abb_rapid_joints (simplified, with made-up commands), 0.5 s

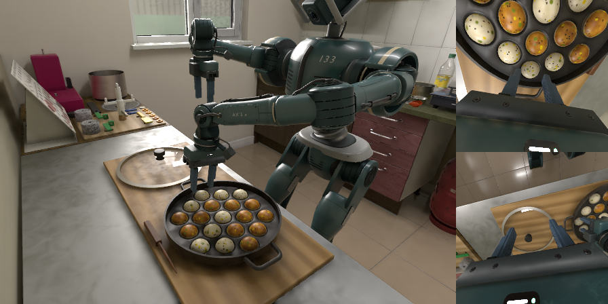R joints 105 56 -84 119 -74 101 -115, 375 -218 265, 0 0 -100, 0 100 0, 68. L joints 90 9 -105 78 87 -73 -21, 511 -6 75, 12 -1 -99, 99 -1 12, 44. Torso joints 342. Base. Camera 828 568 508, -52 -73 -45, -82 57 2
T_ROB_R: MoveAbsJ [105.0,55.9,-84.5,118.8,-73.8,101.5,-115.1], v10, fine, tool0;
T_ROB_R: g_MoveTo 68.5;
T_ROB_L: MoveAbsJ [90.4,9.0,-104.7,77.8,86.9,-72.9,-20.7], v10, fine, tool0;
T_ROB_L: g_MoveTo 43.9;
Set_torso [341.7];
Set_base [0.0,0.0,0.0];

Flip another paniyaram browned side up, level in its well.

T_ROB_L: MoveAbsJ [89.1,8.8,-107.7,79.2,78.0,-67.5,-15.7], v60, fine, tool0;
T_ROB_L: g_MoveTo 38.3;
Set_base [0.0,-0.1,0.0];
